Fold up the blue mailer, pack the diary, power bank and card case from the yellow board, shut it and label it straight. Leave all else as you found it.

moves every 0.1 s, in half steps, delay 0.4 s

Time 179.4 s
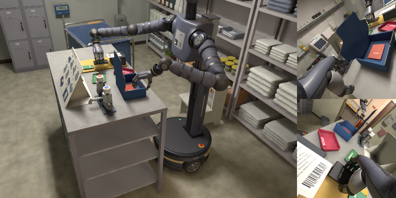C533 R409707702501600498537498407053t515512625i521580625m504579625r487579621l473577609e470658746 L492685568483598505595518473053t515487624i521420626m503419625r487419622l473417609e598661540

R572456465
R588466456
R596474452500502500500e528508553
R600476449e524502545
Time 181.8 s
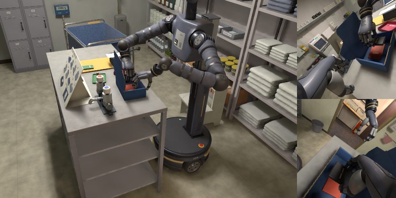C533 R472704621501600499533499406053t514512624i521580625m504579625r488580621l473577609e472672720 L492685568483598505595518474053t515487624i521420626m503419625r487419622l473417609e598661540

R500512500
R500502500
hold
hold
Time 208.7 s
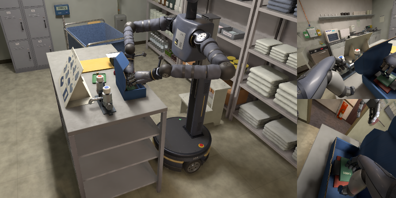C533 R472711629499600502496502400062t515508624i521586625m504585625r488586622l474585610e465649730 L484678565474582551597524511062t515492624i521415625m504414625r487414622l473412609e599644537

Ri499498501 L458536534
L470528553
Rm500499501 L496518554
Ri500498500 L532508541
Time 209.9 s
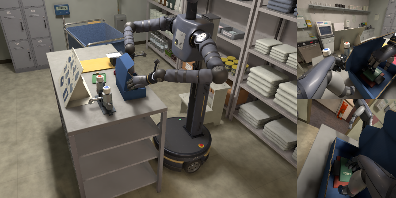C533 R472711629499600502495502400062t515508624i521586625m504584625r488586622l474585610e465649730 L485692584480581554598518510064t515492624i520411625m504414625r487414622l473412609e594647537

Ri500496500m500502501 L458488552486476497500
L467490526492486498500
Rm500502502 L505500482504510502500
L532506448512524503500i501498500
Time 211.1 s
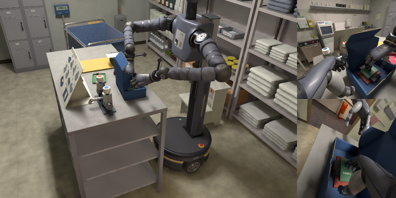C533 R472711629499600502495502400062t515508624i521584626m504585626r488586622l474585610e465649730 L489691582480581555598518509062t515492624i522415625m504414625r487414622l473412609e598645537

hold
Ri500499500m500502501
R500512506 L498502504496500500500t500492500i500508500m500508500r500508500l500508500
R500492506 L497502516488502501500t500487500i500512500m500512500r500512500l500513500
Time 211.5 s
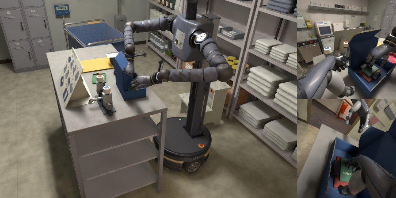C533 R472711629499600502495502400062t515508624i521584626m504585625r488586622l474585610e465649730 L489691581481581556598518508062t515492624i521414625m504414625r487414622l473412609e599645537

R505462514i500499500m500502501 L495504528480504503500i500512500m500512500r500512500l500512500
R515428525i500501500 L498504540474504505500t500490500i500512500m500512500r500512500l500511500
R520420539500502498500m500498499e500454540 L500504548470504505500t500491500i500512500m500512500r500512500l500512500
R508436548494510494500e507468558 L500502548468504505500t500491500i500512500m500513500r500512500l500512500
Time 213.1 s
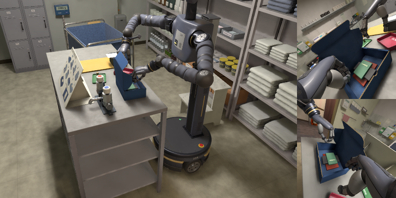C533 R460689661514596474452483414062t515508624i521585626m504586625r488586622l473585610e481643773 L482696607475596511596526491000t515455621i521446624m504447623r487442622l472440609e573657540

R463500516485526483500 L471528527
R463502518483526483500 L471536523
R463500512485522485500 L473538517
R460498498487518487500 L477536513
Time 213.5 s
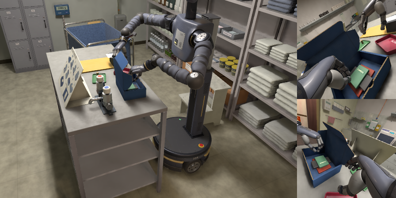C533 R452688667519589459434481428062t515508624i521585626m504586625r488586622l473585610e486643779 L476700615475596511596526491004t515463624i521444625m504443625r487442622l472440609e562662544

R461498480492512492500 L484532509
R468502463498506496500 L492524502
R484506453 L498518500
R507514442e470512461 L502518500
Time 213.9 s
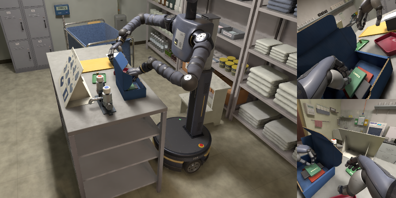C533 R444688669521582446421482442062t515508624i521585626m504586625r488586622l473585610e487644780 L470707620475596511596526491005t515463624i521444625m504443625r487442622l472440609e557668549

R530518453e481510473 L502518500
R549510484 L500520500
R558508509 Lt500505502
R563510517 L500518500t499507503
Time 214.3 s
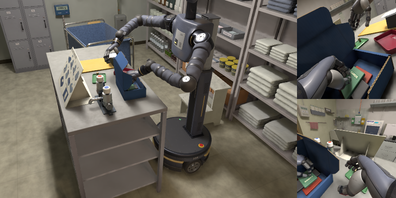C533 R440689659521581445419483444062t515508624i521585626m504586625r488586622l473585610e481646773 L469711620475596511596526491003t515461623i521444625m504443625r487442622l472440609e557670550

R564512507500502500500 Lt498510503
R561510487502504502500i500497500 L500516498t498512504
R554504465506510502500i501495500 Lt498513504
R544498446510518506500i501495500 Lt498515504
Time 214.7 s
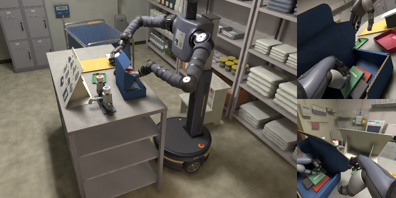C533 R452691658520581445419483444064t515508624i521588625m504586625r488586622l473585610e484648775 L469711620474596512596527491000t516456622i521443625m504443625r487442622l472440609e557670550

R527490433514524507500i502495500e452540414 Lt498516504
R508486422514528507500i502495500e441530389 Lt498517504e498498500
R498488446 Lt498518504
R498500506498494498500 Lt497519504
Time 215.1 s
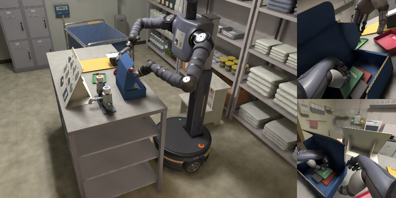C533 R463692653514584447415483451063t515508624i520587625m504586625r488586622l473585610e482655771 L469711620474596512596527491000t516457623i521443625m504443625r487442622l472440609e557670550

R495508560490478494500 Lt496520503
R486508583488472493500i501502501 Lt495521503
R479504575490476492500i500503501 Lt495522503
R477500559492482494500 Lt496522504
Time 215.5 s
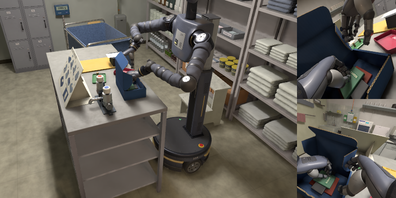C533 R464690645506586450410483459061t515508624i521582625m504586625r488586622l473585610e476658760 L469711620474596512596527491000t518458623i521443625m504443625r487442622l472440609e557669550

R480500539494488496500i499501500 Lt497522504
R487500521 Lt496523504
hold
Lt496523504
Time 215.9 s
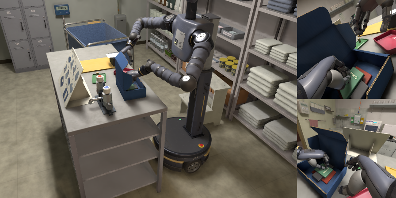C533 R461691661519582446418483446062t515508624i522585626m504586625r488586622l473585610e487650779 L468711621474596512596527491002t515460623i521443625m504443625r487442622l472440609e556670550

Lt496523504
Lt496523504
hold
R496502496
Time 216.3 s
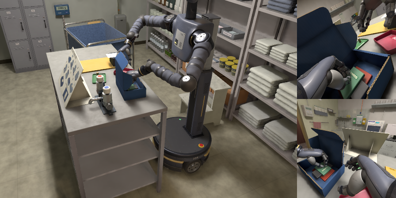C533 R460691663521581445419483444062t515508624i521585626m504586625r488586622l473585610e489648781 L469711620474596512596527491004t515462623i521443625m504443625r487442622l472440609e556669550

hold
hold
Lt497520502
hold
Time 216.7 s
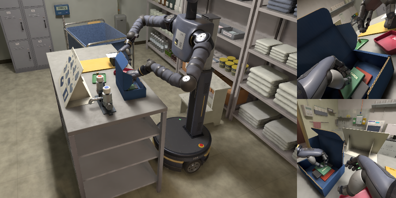C533 R460691663521581445419483444062t515508624i521585626m504586625r488586622l473585610e489648781 L469710620474596512596527491006t515464625i521443625m504443625r487442622l472440609e556669550

hold
R490496508t500503500i500499500m500497500r500497500l499502499 L514506493t497524502i500495501m500496501r500496500l500496500
R481490519t500512500i500490500m500488500r500489500l499494499 L526482491t497534500i500487500m500487500r500492499l500489500
R473484525500498500500m500488500r500488500l499494499 L536454490t497534499m500488500r500491499l499489500
R469480517498494500500t500511500i500489500m500488500r500488500 L541436486t499518498r500491500l500491500
R461474490496486500500t500503499i500497499m500499499r500494500l500493499 L548440464t502490499
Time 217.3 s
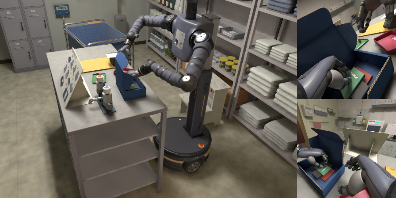C533 R460691663521581445419483444062t515508624i521585626m504586625r488586622l473585610e489648781 L469710620474596512596527491006t515464624i521443625m504443625r487442622l472440609e557669549

R456470458496480498500t501515497i500491498m500496499r500496500e456490456 L551454436t503481500
R453466436496474498500t500503500i500497500m500498500l500496500 L554468415t502482500
R455466432496472498500t500499500i500499500m500500501l500498500 L552476408502502498500t501490499r500499500
R457466436496474498500t500510498i500493499m500496500 L540480414508504496500
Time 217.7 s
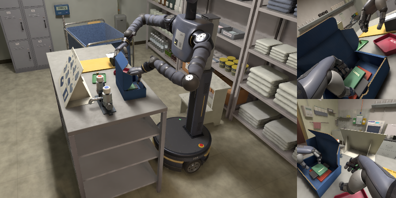C533 R454687667523580445421483442038t515520624i521574626m504572625r488573622l473579609e489645782 L477700618475596511596526491052t512497624i521431625m504431625r487432621l472428609e564662544

R461470446496476500500t499498501i499500500m500499500 L523478427516508495500t500498500
R476482465496484500500i500501500 L505478436522510493500
R489494486i500504501 L495478440528512493500
R498498498 L491478442530512493500
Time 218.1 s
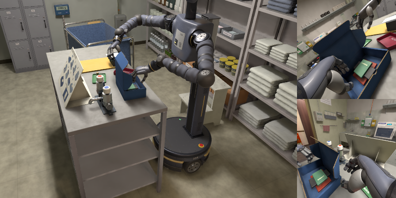C533 R444680654534578448433482428031t515525624i521570625m504571625r488570622l473573609e477646767 L488694600476596512596525490032t515478624i521430625m504430625r487430622l472427609e586650537

L489478444528512493500
L482476451528514493500
L462476464530516493500
L437472481528514493500
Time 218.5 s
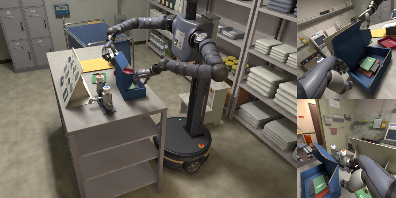C533 R440677648539577450440481423030t514524625i521570625m504570625r488570622l473572609e474648761 L489689586482594530597523487031t515477624i521430625m504430625r487429622l472427609e594643536

R498502500 L414466498526512493500
L406466508522510493500
L422474510516508495500
L448484506510504498500
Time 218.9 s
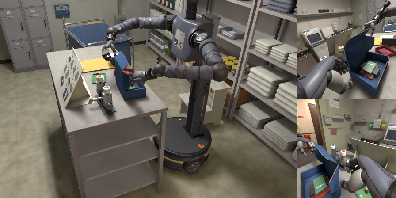C533 R440676648539577450440480423031t514524625i521570625m504570625r488570622l473572609e474648761 L483684578491586550596521482031t515477624i521430625m504430625r487429622l472427609e586647536

L478492503
hold
hold
L500500498500500500500
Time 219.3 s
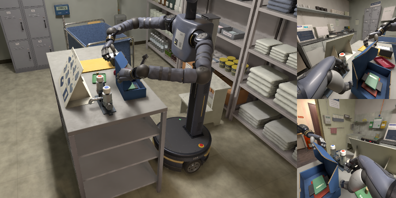C533 R440677648539577450440480423031t514524625i521570625m504570625r488570622l473572609e474648761 L466677579499578563596519478031t515476624i521430625m504430625r487429622l472427609e567651540

hold
L500500500
hold
hold
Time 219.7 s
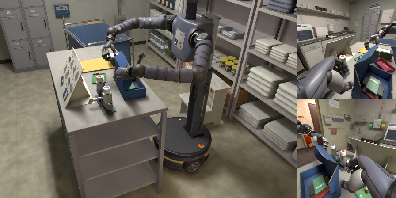C533 R440676648539577450440480423031t514524625i521570625m504570625r488570622l473572609e474648761 L465676579499577563596520478031t515476624i521430625m504430625r487429622l472427609e566651540

R502498502 L504500500
R502498502
R502498502
hold
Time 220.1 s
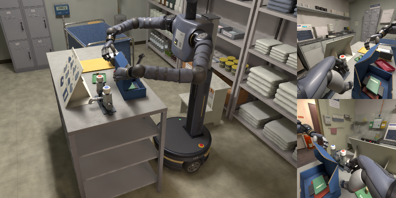C533 R440677648539577450440480423031t514524625i521570625m504570625r488570622l473572609e474648761 L464676579499577564596519478031t515476624i521430625m504430625r487429622l472427609e566651540

hold
R505500486 L495500516
R513500469 L491500532
R520500453 L486500547
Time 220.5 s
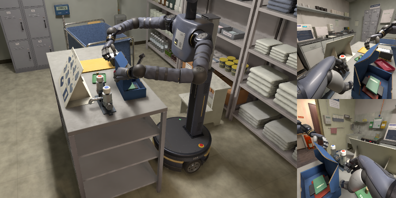C533 R440676648539577450440480423031t514524625i521570625m504570625r488570622l473572609e474648761 L465676579499577564596519478031t515476624i521430625m504430625r487429622l472427609e567651540

R524502451e485490471 L488500553500500502500
R535506470498500506500 L510504544498500506500
R542510498497500512500t501500500 L531510531496500510500
R547516514495500516500 L543516520495500516500t502499500
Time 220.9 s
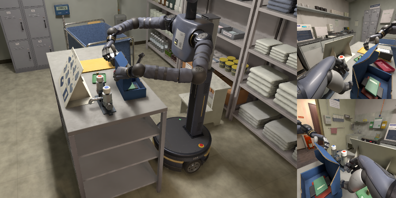C533 R442676644539577450440480423031t514524625i521570625m504570625r488570622l473572609e472647758 L464676584499577563596519478031t515476624i521430625m504430625r487429622l472427609e565651540

R545522514493500518500t502501499 L545522518493500518500
R541528512493500518500 L541528516493500520500t502498500
R537532510493500518500t503501500 L535530512493500520500e550502494
R529528511493500518500 L529530511495500516500t502499500
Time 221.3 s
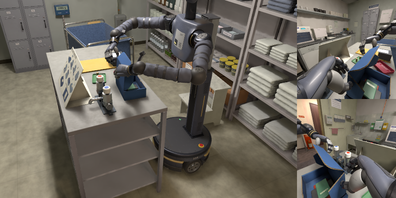C533 R449678640535579449441476423032t514523625i521570625m504570625r488570622l473572609e473646760 L466678592495578562594524477032t514477624i521430625m504430625r487429622l472427609e570652539

R522524509495500514500 L522526509497500512500t502499500
R512516503496500508500 L512516505496500508500
R504506500
L498504500500500500500
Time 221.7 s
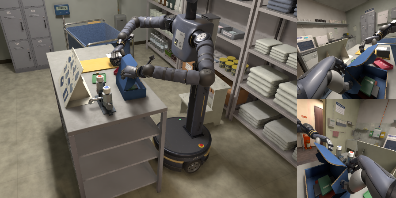C533 R457684642523580445445464425031t515524624i521570626m504570625r488570622l473572609e476648766 L474683594483580558590537476032t515476624i521429625m504430625r487429622l472427609e580653538

Ri500499500 Li501502500
R502504500500500502500 L502504502500500502500
R514520503496500510500 L514520505497500512500t500499499
R528540509493500522500 L526540509493502522500
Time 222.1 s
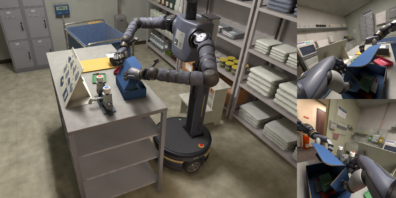C533 R459686643519580443447459425031t516524624i521570626m504570625r488570622l473572609e478649767 L476686595479580556588541475032t516476625i521429625m504430625r487429622l472427609e583654538

R535552510489500529500t500501500 L533552513489500529500
R529552511489502529500 L529552511489500529500t499499500i499503500
R516534505493502518500i500499499 L516534505493500518500t500497500r500506500l500506500
R504516502496500508500t500501500 L504516502t501493499i499504499m500501500
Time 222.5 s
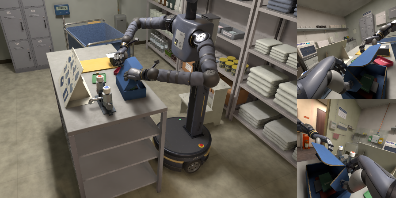C533 R461689644515580442450455426031t516524624i521570626m504570625r488570622l473572609e480655769 L478689596474580555585545474032t516476624i522429625m504430625r487429622l472427609e586656538

Rt500501500i500498499
L498504500500500500500i500504499m500502500
Lr500501500
Ll500501500
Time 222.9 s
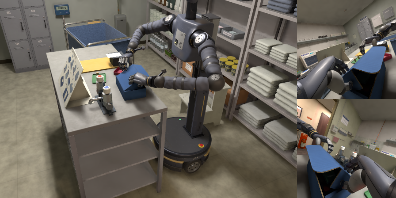C533 R465696645502577437458443429032t515523625i521570625m504570625r488570622l473572609e487667771 L482696597462577550577557471032t515477624i521430626m504430625r487432622l472430609e592662540

R500498500502502500500t500497499i500504500m500505500r500505500l500505500 Lt501498500
R500490500508504498500t500486499i500514500m500513500r500512500l500513500 Lt501499500i500502500
R502478502514508495500t501482499i500518500m500515500r500515500 Lt501500500
R502464504522512493500t501484500i500512500l500508500 Lt501500500m500499500
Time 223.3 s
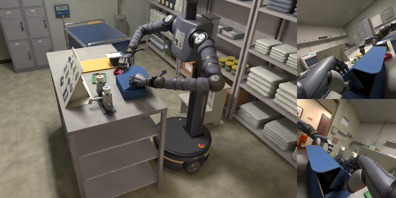C533 R465697645501577437458443429032t515523625i521570625m504570625r488570622l473572609e487667771 L482697597462577550577557471028t515474624i521430625m504432625r487436622l472433609e592662540

R500456506528516493500t500494500i500504500l500503500 Lt501501500i499501500
R498452508530518493500t500501500l500503500
R500452508530518493500e465460472
R502454508530516491500
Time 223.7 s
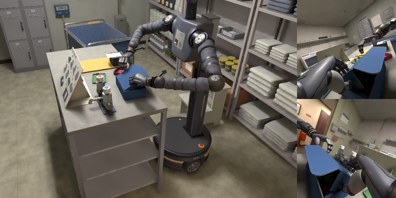C533 R465694646501582442454449427059t515509624i521585625m504583625r488583622l473584609e485665770 L482697597462577550577557471029t515475624i522430625m504432625r487436622l472434609e592662540

R504456502530516491500
R519470477530516493500 Lt500500501
R536484452528516493500
R549496430528516493500
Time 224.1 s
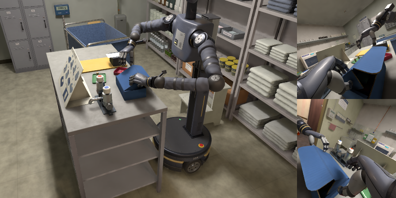C533 R465684648500592461442468425063t515507624i521586625m504585625r488586622l473588609e478657765 L482697597462577550577557471030t515476624i521430625m504431625r487436622l472434609e592662540

R556500419528514493500e461480344 Lt501500500
R560502415526514493500e477476339
R558502415526514495500e493476342
R554504421524514495500e507478356 Li500501500
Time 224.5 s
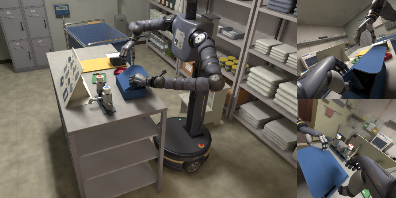C533 R471679643502598480431487428063t515508624i521586625m504585625r488586622l473588609e468653743 L482697597462577550577557471031t515476625i521430625m504431625r487436622l472434609e592662540

R549506432520512495500e517484381 L500500500
R532518456512508495500e517500427
R513528481506502498500e509508472
R502530498
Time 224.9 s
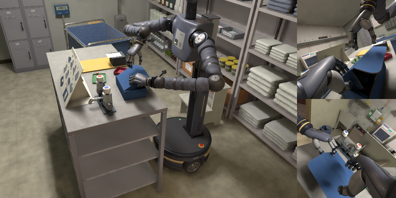C533 R483680625506600499424504435063t515508624i521586625m504585625r488586622l473588609e466648710 L482697597462577550577557471031t515476624i521430626m504431625r487436622l472434609e592662540

R500524502
R500514502
hold
hold
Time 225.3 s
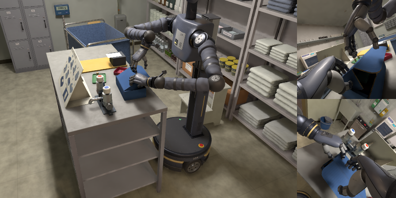C533 R489684617509599508421512439063t515508624i521586625m504585625r488586622l473588609e468649700 L482697597462577550577557471031t515476624i521429626m504431625r487436622l472434609e592662540

hold
hold
L498478494
L493460486498500498500t501500500i500501500
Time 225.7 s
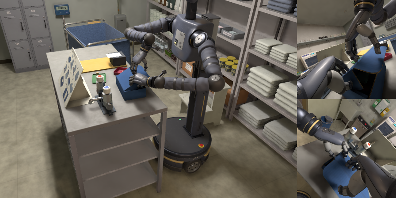C533 R489687618509599507421512439063t515508624i521586625m504585625r488586622l473588609e468650701 L482697597462577550577557471031t515476624i521430626m504431625r487436622l472434609e592662540

L483466489490502490500t500501500i500499500m500499500r500499500l500499500
L474486493479504481500t500506500i500493500m500494500r500489500l500489500
L464500496473504475500t500514500i500485500m500486500r500486500l500481500
L460506496471502473500t500521500i500479500m500479500r500479501l498476499e430466495
Rt500500501i500499501 L460506498471502473500t500524500i500476500m500476500r500474500l499477495e424472502
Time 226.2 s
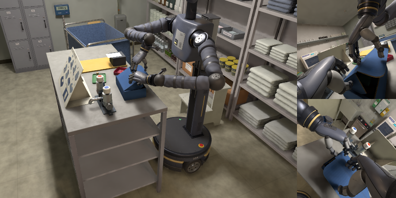C533 R489686618509599507421511439063t515508624i521586625m504585625r488586622l473588609e468650701 L481692595464580548578554469031t515477624i521430626m504431625r487436622l472434609e590658539

L462504498471502473500t500523499i500477499m500476500r500471500l501482494
L462506498471504473500t500516498r500480499l502488494
Ri500499500 L464512498473504475500
Ri500498500 L474538501481502483500
